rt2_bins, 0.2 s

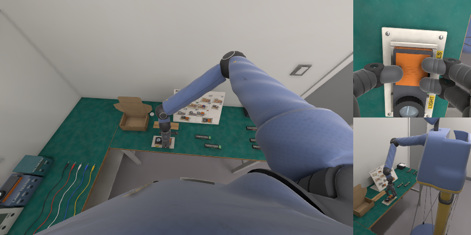R 525 33 34, 1 0 -100, -99 17 0, 23, tips 0 -24 157, 15 22 158, -15 22 158. Base. Head -5 55. Camera 126 -10 935, 57 -5 -82, -9 -100 0

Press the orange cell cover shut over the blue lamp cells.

0 128 128 125 128 128 128 235 128 134 125 128 123 125 128 123 125 128 128 128 128 128
